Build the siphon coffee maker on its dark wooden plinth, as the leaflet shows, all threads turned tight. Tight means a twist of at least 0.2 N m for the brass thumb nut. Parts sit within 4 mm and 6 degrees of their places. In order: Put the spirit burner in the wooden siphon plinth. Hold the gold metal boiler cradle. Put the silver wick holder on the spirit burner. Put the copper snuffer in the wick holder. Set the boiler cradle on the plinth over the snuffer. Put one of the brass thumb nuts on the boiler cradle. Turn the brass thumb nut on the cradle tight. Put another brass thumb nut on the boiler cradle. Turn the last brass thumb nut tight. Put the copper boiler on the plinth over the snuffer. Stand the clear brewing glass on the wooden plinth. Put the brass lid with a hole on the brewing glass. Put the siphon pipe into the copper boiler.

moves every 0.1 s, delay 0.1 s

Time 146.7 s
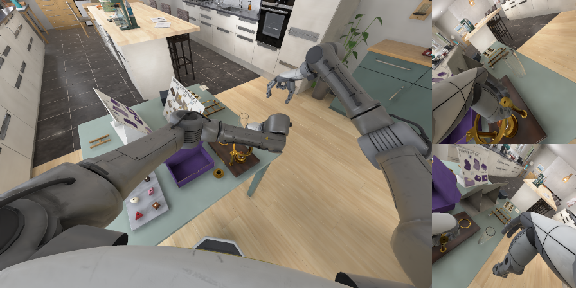C551 R574596405500600500425500567074t511506634i525596636m507596635r489543572e611569307 L548642377500600500541500409019t515468634i526432636m506433635r490457567e471577335

L499499499500552499500t502479493i498512496m499508496r500500497
L499498499499552499500t502479493r500499497e457484512
L499499499499552499500t501480493r500499497e464480510
L499499499499551499500t501488497i499508498m500505498r500500499
L499499499499552499500t500498500i500501500m500501500r500501501e485470508
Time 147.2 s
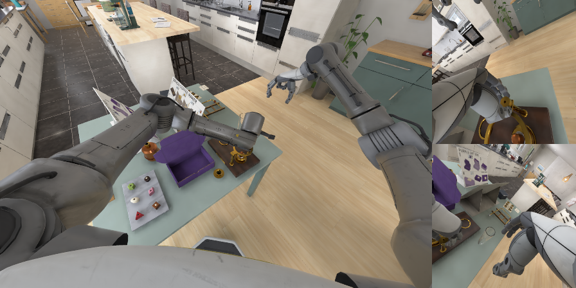C551 R574597405500600500425500567074t511506634i525596636m507596635r489543572e612569307 L548642376499600500450500413019t516467634i526432636m506434635r490456562e450568342

L500499499499544498500t500501500i499500500m501500500r500501502
L499499499500524498500t500501500m501500500
L498499499500500499500t500501500i500499500m500500499
L499499499499474500500t500501500m500499500e501521496
L499499499500456499500t499504499i500496499m500497499
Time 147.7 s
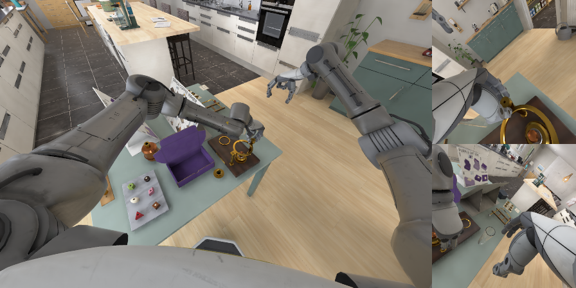C551 R574596405500600500425500567074t511506634i525596636m507596635r489543572e612569307 L548642376499600500412500453023t515469634i525430636m506431636r490457564e445558344

L498499500501449499500t499507500i500492499m500492499r500500503e516533491
L499499499501448500500t499505500i500494499r500500505
L500498499501448501500i500497500m500495500r500500505e540519490
L500499498501448501500m501499501r500499504
L500499499501448501500e550515484
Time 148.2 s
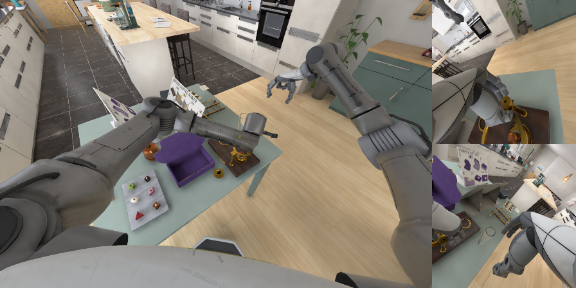C551 R574596405500600500425500567074t511506634i525596636m507596635r489543572e612569307 L548642376501600499479499402036t514475634i526423635m506423635r490457569e455572340

L500499498501448501500t501496500i500502500m500502500
L499499498501448501500t501495500i500505500m500505500e557510476
L499499497500456501500m500505500
L499498497500475502500t501496500i500505500m500505500
Li500505500m500505500
